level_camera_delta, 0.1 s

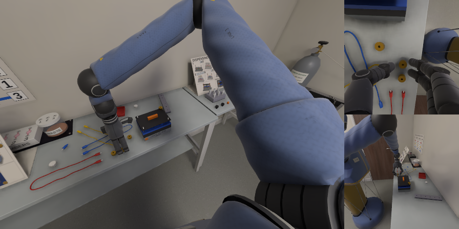R -258 546 380, 0 100 0, 46 0 -89, 32, tips 0 -28 176, 15 27 178, -15 27 178. Base. Camera 591, 0 66 75, 100 0 0

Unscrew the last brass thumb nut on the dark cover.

R500459500500525499500t500500500i500500500m500501500
